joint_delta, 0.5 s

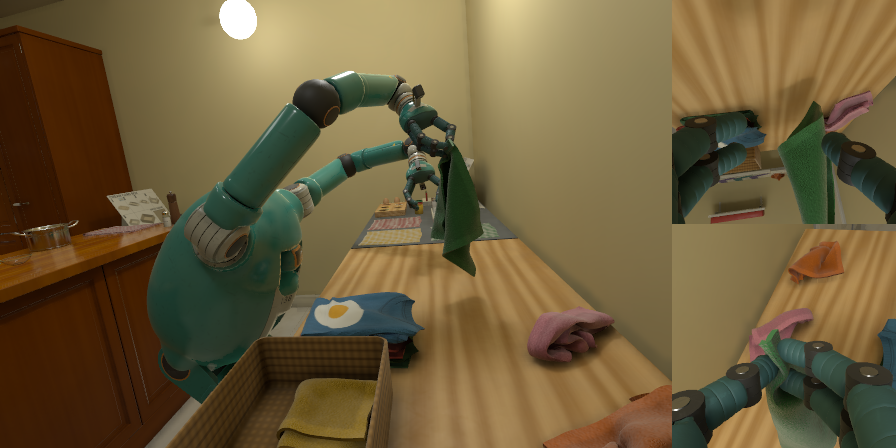R joints 168 28 -102 65 94 -114 -146, 560 -45 1144, 45 -60 -66, -88 -42 -21, 0, tips 0 -12 145, 12 4 147, -12 3 147. L joints 127 98 -82 102 -37 67 22, 516 220 989, 11 -71 -70, 99 -1 16, 50, tips 0 34 145, 12 -33 147, -12 -33 147. Torso joints 320. Base. Camera 512 -887 1156, -24 95 -18, 97 22 -12

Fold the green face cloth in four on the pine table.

R481612589541601579735500t500515493i500488494m500487494 L499500500500500500499500t500500500i500500500m500500500 B500500500
